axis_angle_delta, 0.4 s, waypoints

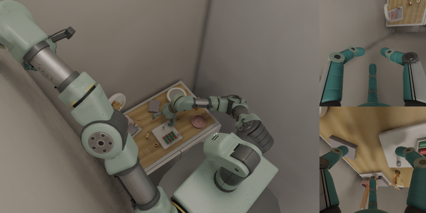R 499 -215 81, 37 15 -92, -49 87 -6, 105, tips 0 -63 146, 51 30 146, -51 30 146. L 583 153 773, 41 -20 -89, -89 -30 -34, 40, tips 0 28 147, 24 -14 146, -24 -14 147. Base. Camera 36 236 1265, 38 -35 -86, -69 -72 -2

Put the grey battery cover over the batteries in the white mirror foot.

right position: 8.6 -2.7 -1.6; rotation: -0.50 0.43 0.75 8.2; gripper: 7.8; thumb: 0.0 1.1 0.0; index: -1.7 -1.0 -0.1; middle: 1.7 -1.0 -0.1
left position: 0.1 0.0 -0.1; gripper: 4.0; index: 0.0 0.0 0.0; middle: 0.0 0.0 0.0
base: 0.0 0.0 0.0
